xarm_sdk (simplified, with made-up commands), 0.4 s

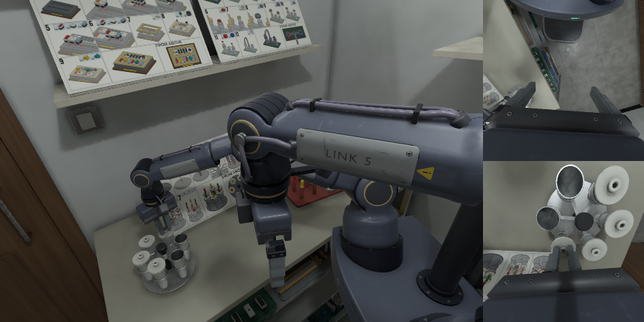R 666 -325 121, 0 0 -100, 81 59 0, 15. L 377 25 376, 0 0 -100, 0 100 0, 110. Base. Camera 424 317 727, -5 -86 -51, -99 11 -9
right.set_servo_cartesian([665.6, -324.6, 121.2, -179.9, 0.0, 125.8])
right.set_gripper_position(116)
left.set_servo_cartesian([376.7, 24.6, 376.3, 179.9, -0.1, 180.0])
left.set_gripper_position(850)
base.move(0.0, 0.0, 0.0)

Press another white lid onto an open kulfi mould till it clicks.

right.set_servo_cartesian([665.3, -325.6, 123.1, -180.0, 0.1, 125.8])
right.set_gripper_position(217)
left.set_servo_cartesian([377.0, 24.6, 376.1, 180.0, -0.1, 180.0])
